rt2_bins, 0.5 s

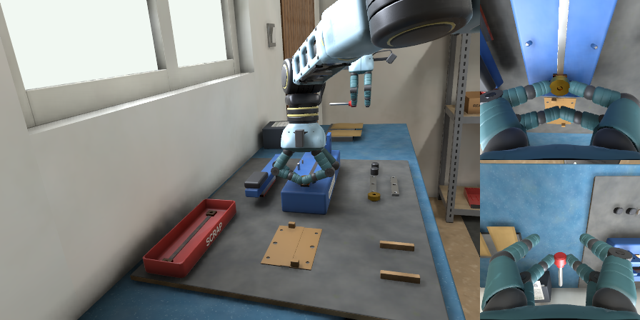R 483 -162 165, 0 0 -100, -24 97 0, 57, tips 19 -37 131, 19 37 131, -19 16 131, -19 -16 131. L 468 283 63, -3 14 -99, -96 -26 0, 17, tips 19 16 108, 19 -17 108, -19 -5 103, -19 5 103. Base. Camera 195 865 336, 56 -77 -30, -82 -56 -10

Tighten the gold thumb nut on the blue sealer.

0 128 128 128 128 128 128 123 128 128 128 128 128 128 128 128 128 128 128 128 131 129 128 128 128 80 250 128 128 128 128 128 128 128 128 128 128 128 128 128 128 128
